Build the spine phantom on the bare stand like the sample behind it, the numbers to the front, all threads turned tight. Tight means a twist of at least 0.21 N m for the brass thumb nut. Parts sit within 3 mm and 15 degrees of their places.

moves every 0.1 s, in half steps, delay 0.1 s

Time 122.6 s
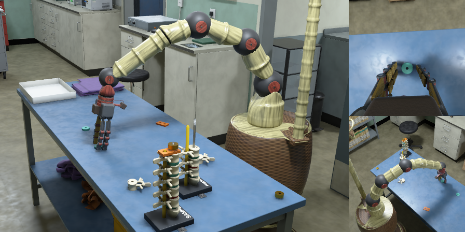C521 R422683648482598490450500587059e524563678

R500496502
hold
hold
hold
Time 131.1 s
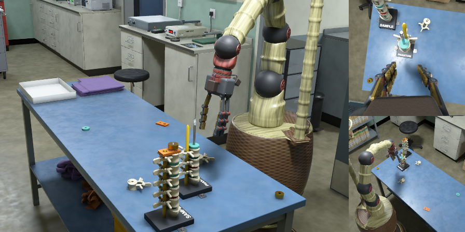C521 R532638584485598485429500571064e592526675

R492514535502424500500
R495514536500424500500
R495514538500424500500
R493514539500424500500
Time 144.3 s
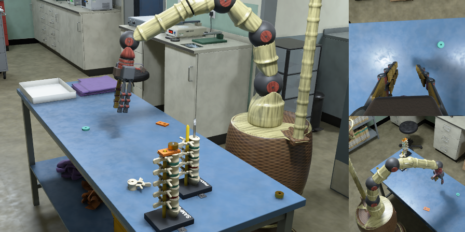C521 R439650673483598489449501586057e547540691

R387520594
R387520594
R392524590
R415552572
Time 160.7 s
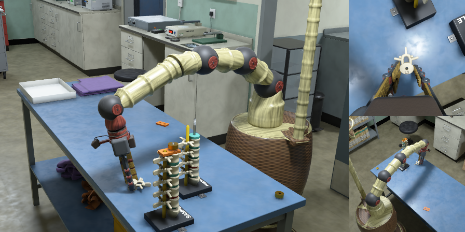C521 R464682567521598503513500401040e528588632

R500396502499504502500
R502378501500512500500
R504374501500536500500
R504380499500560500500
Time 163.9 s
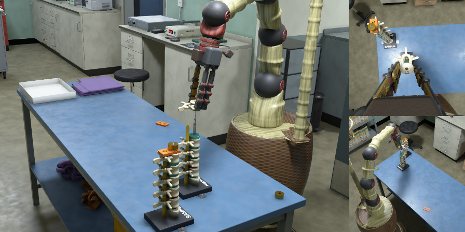C521 R518608568482598490450500587040e586527665

R503496503
hold
hold
R501512504
R501530504
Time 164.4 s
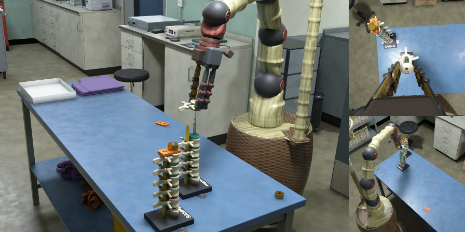C521 R518608568482598490450500587040e586527665

R501536504
R500528502
R503516503
R503514503
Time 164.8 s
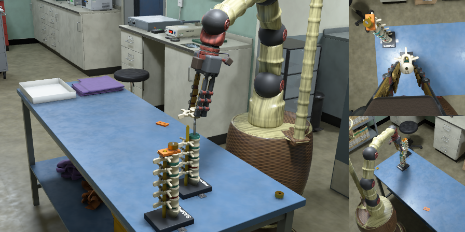C521 R518615568482598490450500587040e585528664

R501508504
R500508502
hold
R502500501
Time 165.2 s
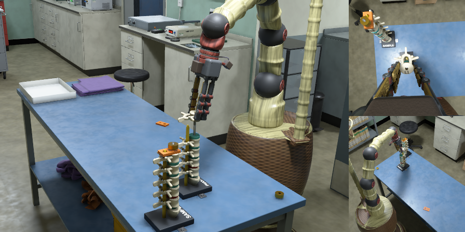C521 R518618568482598490450500587040e585528664

R503496503
hold
hold
R500516502
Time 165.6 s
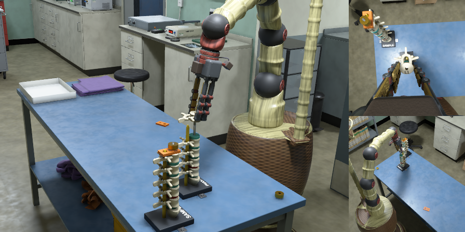C521 R518618568482598490450500587040e585528664

R500538502
R501554504
R503548503
R503536503
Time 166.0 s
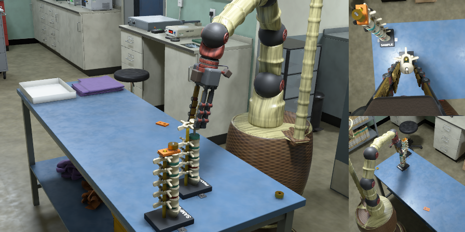C521 R518626568482598490450500587040e584529662

R502522501
R503510503
hold
hold
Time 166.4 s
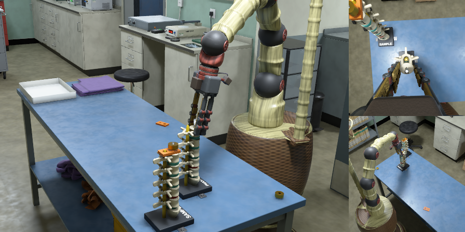C521 R518631568482598489450500587040e583530661

hold
hold
R501496504500500500513
hold
hold
R502496501
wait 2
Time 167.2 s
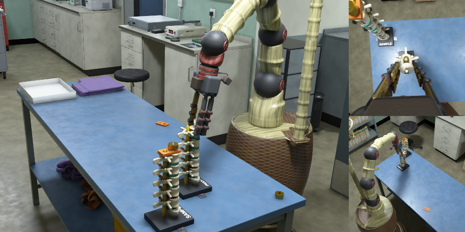C521 R518631568482598490450500587047e583530661

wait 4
R500498502
hold
hold
R501496504
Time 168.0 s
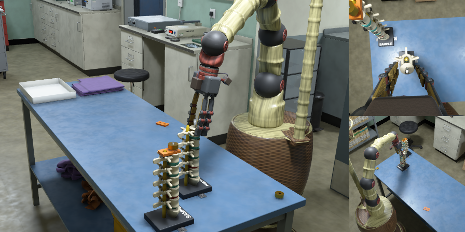C521 R518631568482598490450500587053e583531661

hold
hold
R522484515
R544474530
R569460555
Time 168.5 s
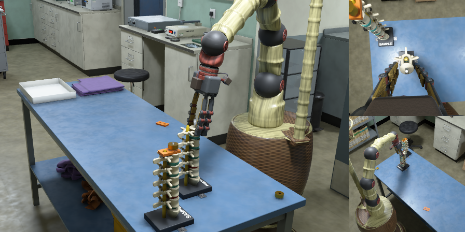C521 R519631569482598490450500587053e584530662

R573458579500498500500
R541476607502488500500
R497504629501476498500
R464526639503462495500
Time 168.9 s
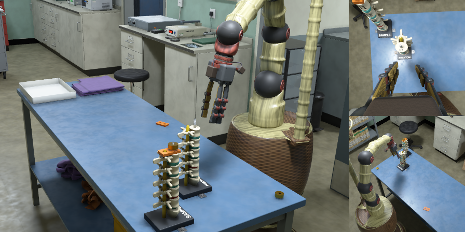C521 R531624583481598489447500585053e594524678

R456530639503450495500
R457530636503440497500
R459530636502438500500
R457530636502436500500
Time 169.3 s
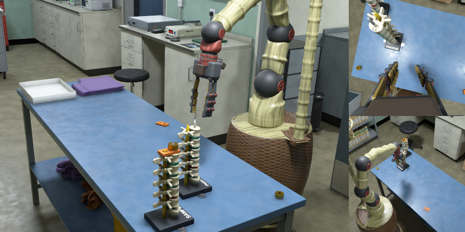C521 R523630610488598484423501564053e599523691

R457530636504438499500
R455530637504438501500
R455530637504438501500
R455528637504436501500
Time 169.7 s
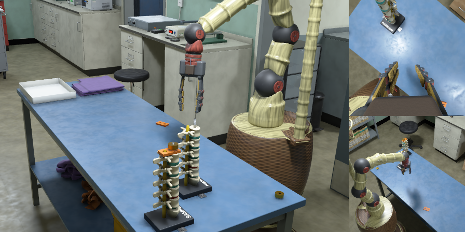C521 R514637637496598482403501526053e600524694

R455530637504436501500
R453530637504436501500
R454530639504438501500
R454530639505438503500
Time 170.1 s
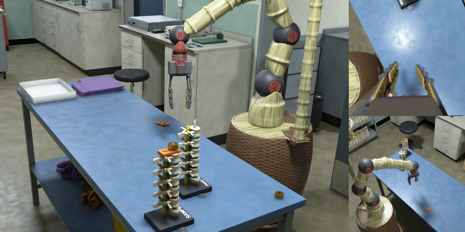C521 R504643664503598482402500482053e592525695

R456530639505436503500
R456530639505436503500
R454530639505438503500
R454530639503448503500
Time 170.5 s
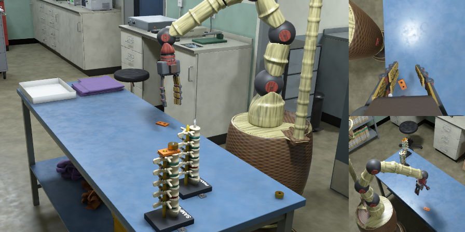C521 R495649691509599487418499442053e579528698

R455534635502458501500
R465556609504474501500
R474580578504486501500
R487588538
